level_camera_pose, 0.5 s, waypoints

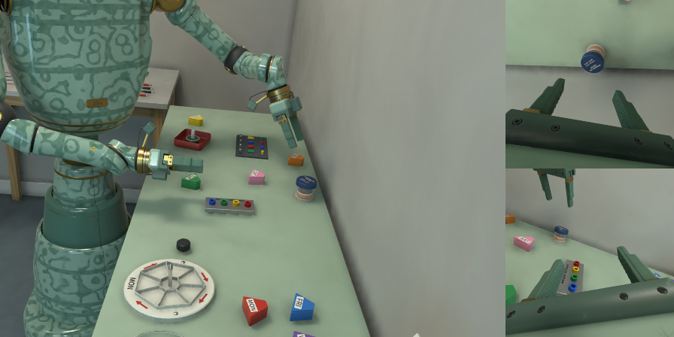R -81 565 1148, 100 3 3, 3 -57 -82, 85. L 178 523 1287, 44 86 -25, 32 11 94, 78. Base. Camera 688, 5 44 90, 99 -11 0
R480641537600503503503443418085 L544631572544586475532511594078 B500500500

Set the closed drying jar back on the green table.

done
